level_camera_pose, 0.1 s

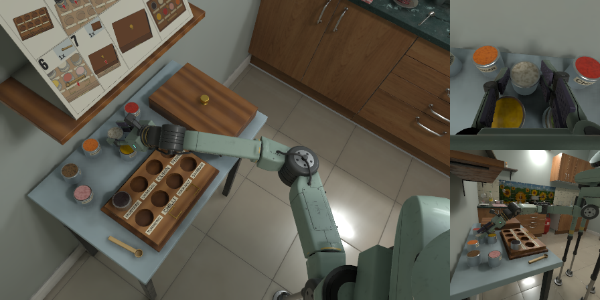R -218 962 583, -73 58 36, 44 0 90, 51. Base. Camera 1775, 11 86 49, 99 -13 0
R445741396427558536544500590051 B500500500

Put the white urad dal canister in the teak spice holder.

R445740396427558536545500589042
